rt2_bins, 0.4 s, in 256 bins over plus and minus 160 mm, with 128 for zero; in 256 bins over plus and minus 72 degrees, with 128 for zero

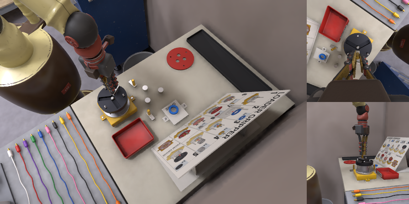R 521 33 168, 1 0 -100, -100 -10 -1, 10. Base. Camera 851 -189 784, -23 35 -91, 89 45 -5

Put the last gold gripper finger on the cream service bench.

0 140 162 139 127 127 140 254 128 128 128
